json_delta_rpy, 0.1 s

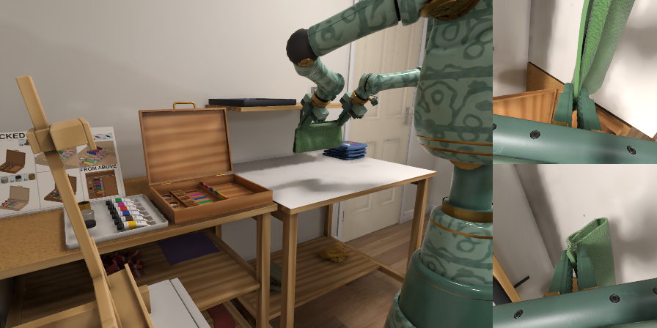R 561 -98 274, 65 -1 -76, -76 1 -65, 8. L 558 123 270, 65 0 -76, -76 0 -65, 8. Base. Camera -347 945 397, 83 -51 -23, -53 -85 0

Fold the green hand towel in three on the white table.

{"right": {"position": {"x": -3.2, "y": -0.3, "z": -14.6}, "grip": 0.06}, "left": {"position": {"x": -3.8, "y": -0.1, "z": -14.4}, "grip": 0.06}}
